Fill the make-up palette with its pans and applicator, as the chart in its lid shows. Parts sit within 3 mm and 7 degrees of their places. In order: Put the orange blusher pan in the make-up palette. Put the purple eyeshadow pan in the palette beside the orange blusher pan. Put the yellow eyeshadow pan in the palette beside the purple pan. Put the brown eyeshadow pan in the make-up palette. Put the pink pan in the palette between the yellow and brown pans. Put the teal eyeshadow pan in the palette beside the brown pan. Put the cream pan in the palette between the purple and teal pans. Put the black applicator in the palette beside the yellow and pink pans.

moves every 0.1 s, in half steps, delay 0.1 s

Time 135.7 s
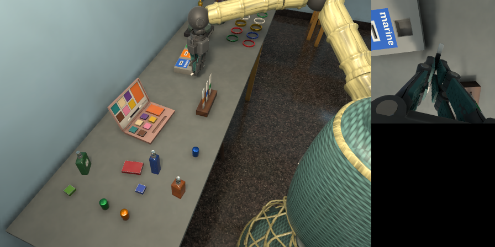C548 R513675494500600500577500436008e631601508

R449500407500490500500e434490473
R449500407500490500500e436488471
R449500407500492500500e434490469
R449500405498492500500e432492468
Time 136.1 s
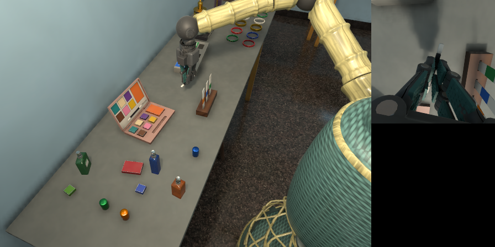C548 R501675471501600501582500442008e613597500

R449502407498492500500e434492463
R451504406500492502500e434494461
R451504406500492502500e432498460
R449504407500490500500e430500456
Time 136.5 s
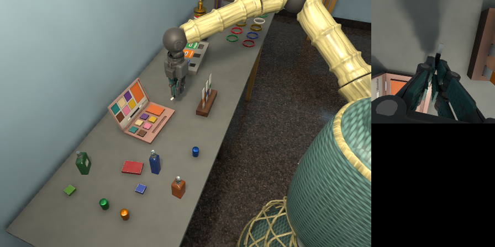C548 R490675451500600500585500447008e598596491

R449506407500490500500e429502454
R449510407500492502500e431504452
R455518416498494502500e440508455
R464532432498494500500e448516465
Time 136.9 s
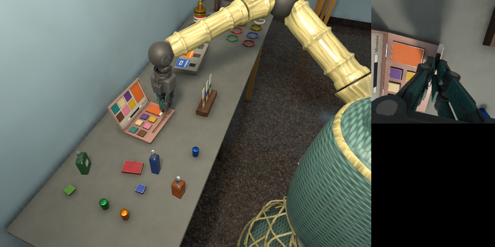C548 R479677431500600501588500453008e583597481

R478536459e465518480
R491532482500498502500e482514493
R500518494500498502500
hold
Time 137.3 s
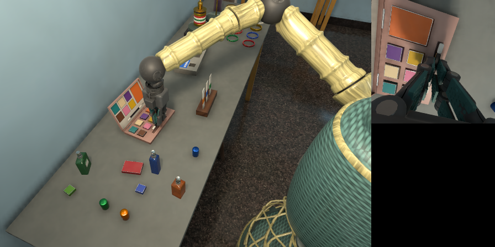C548 R475683424501600500589500455008e578599478

R500500500
hold
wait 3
R500500502
hold
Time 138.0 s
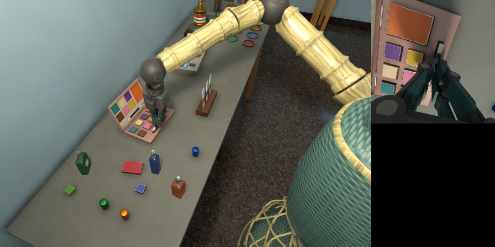C548 R475684424500600500590500456008e578600478

hold
hold
R500502498
R500506498
R500510498
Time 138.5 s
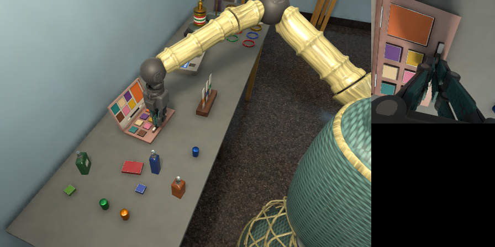C548 R475685424500600500590500456008e578600478

R500510498
R500510500
R500510500
R500510500
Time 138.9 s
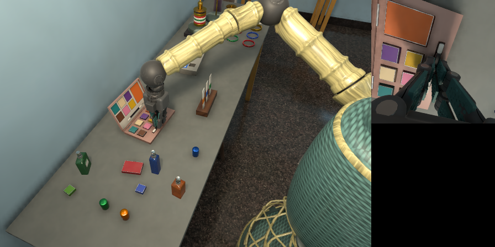C548 R475687424500600500590500456008e577601478

R500512500
hold
R500508500
hold
R500500500500500500500
hold
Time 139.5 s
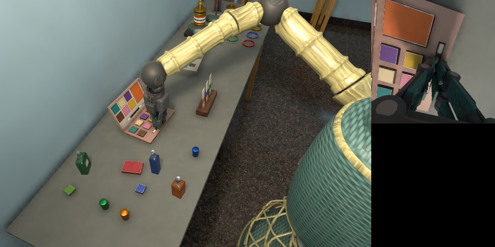C548 R475688424500600500590500456008e577601479

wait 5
R500504498
R500508498
hold
hold
R500500500
hold
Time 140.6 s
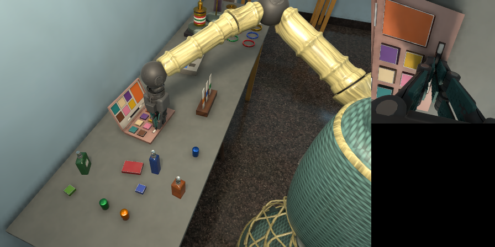C548 R475688424499600500590500456008e577601478

hold
hold
R500500500500500500510
R500500500500500500506
hold
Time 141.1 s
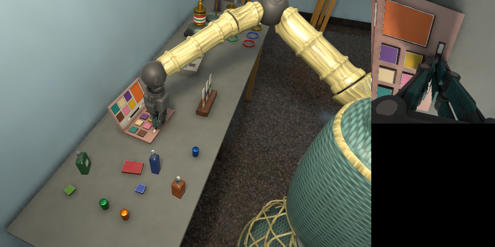C548 R475688424500600500590500456015e577601478

R498502500
R500498498
R500484498
R506462496
